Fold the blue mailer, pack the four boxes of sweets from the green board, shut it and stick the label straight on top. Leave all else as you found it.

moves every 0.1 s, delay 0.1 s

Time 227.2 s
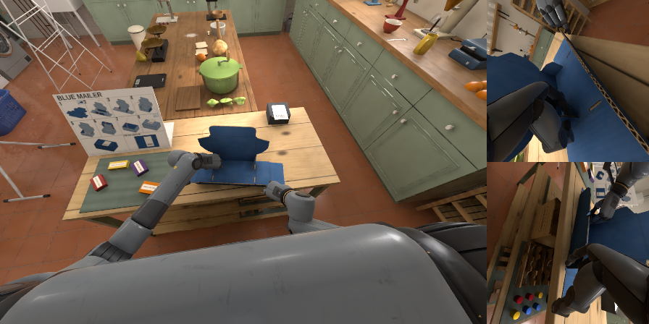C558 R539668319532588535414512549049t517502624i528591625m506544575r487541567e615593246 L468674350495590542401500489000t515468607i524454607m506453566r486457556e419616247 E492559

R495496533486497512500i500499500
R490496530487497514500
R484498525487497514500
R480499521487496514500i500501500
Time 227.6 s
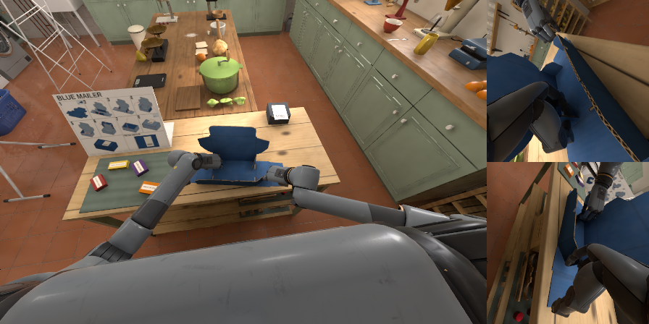C558 R536668329516597520410506543048t517502624i527589625m506544575r487541567e617586263 L468674350495590542401500488000t515468607i524454607m506453566r486457556e419616247 E492559

R477501515488496514500
R475503510488496513500
R474505502488495511500i500502500
R473506495490495508500
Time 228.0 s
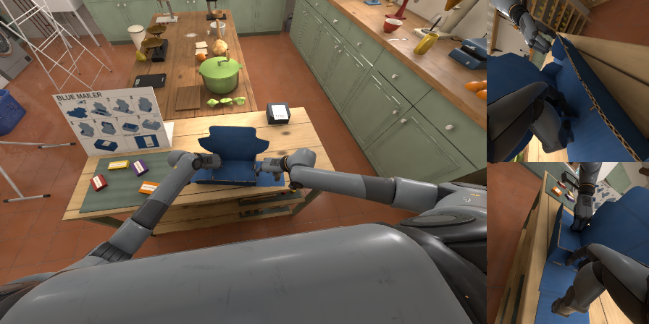C558 R525668333496600503407495537048t517502624i527589625m506544575r487541567e613582278 L468674350495590542401500488000t515468607i524454607m506453566r486457556e419616247 E492559

R475508487494496504500
R479508482497498501500
R487506487498499500500
R495502496
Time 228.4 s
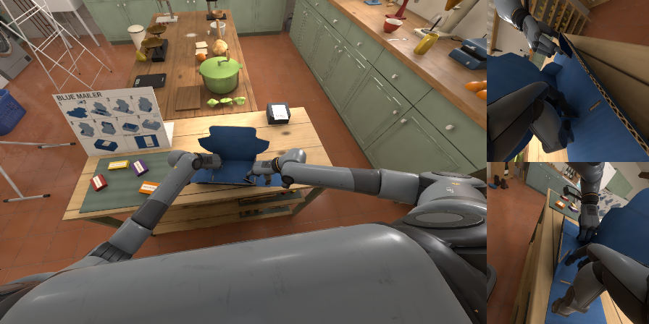C558 R515671326491599494406493532049t517502624i528591625m506544575r487541567e610586279 L468674350495590542401500489000t515468607i524454607m506453566r486457556e419616247 E492559

hold
hold
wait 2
R500502502
R500503503
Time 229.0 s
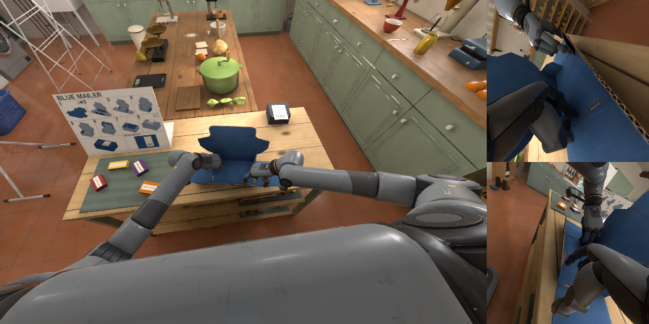C558 R515671326491599494406493532049t517502624i528591625m506544575r487541567e610586279 L468674350495590542401500489000t515468607i524454607m506453566r486457556e419616247 E492559

hold
Ri500499500
hold
hold
hold
hold
hold
Ri500499500
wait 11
R508497513502501496500 L498509499
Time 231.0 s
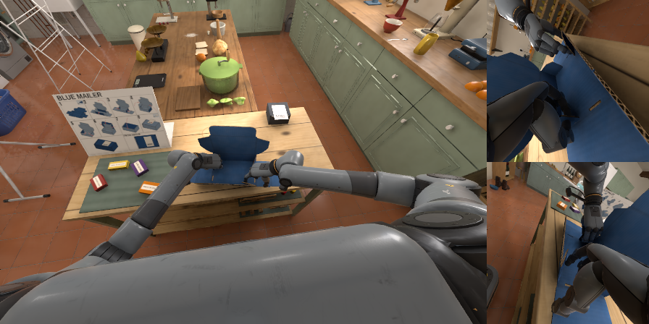C558 R515671326491599494406493532049t517502624i528590625m506544575r487541567e610587280 L468674350495590542401500489000t515468607i524454607m506453566r486457556e419616247 E492559

R515492525504501493500 L498506499
R515481526505500496500e506482509 L499503499
R511471521504498500500 L499500499
R507463516503495504500 L499500499
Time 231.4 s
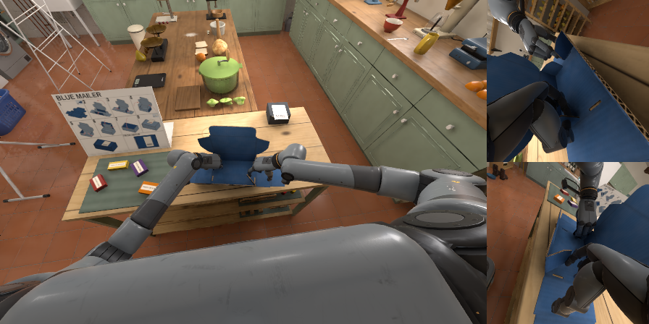C559 R521664335496600500405496532048t517502624i527590625m506544575r487541567e613579281 L468673348495591541401500489000t515467607i524454607m506453567r486457556e419616246 E492559

R503461512503493506500
R496473509504492501500
R489487507506491495500
R484494506506490492500 Lt506477488i499517485m500501498
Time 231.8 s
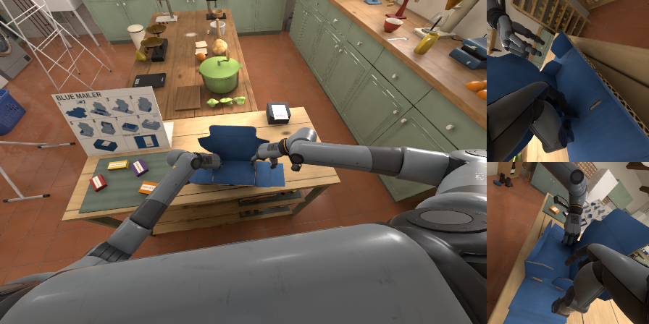C558 R521652340494600505403493522048t517502624i527590625m506544575r487541567e613572286 L467673348495591541401500489000t515467607i524454607m506453567r486457556e419616246 E492559

R485496506506491492500 Lt507475486i499519483
R492497504504494495500
R498499501
hold
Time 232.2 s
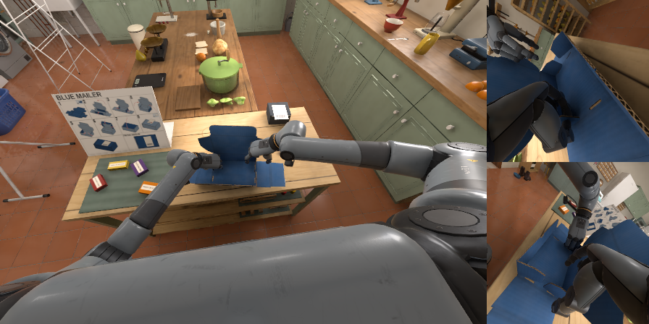C558 R516650342502599512401500510048t517502624i527590625m506544575r487541567e611573289 L468673348495591541401500489000t515467607i524454608m506453567r486457556e419616246 E492559

hold
hold
hold
hold
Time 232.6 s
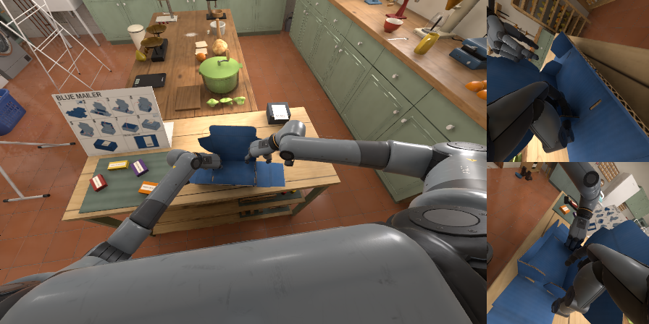C558 R516650342502599512401500511048t517502624i527590625m506544575r487541567e611573289 L468673348495591541401500489000t515467607i524454608m506453567r486457556e419616246 E492559

R500500499
hold
hold
R499500500
hold
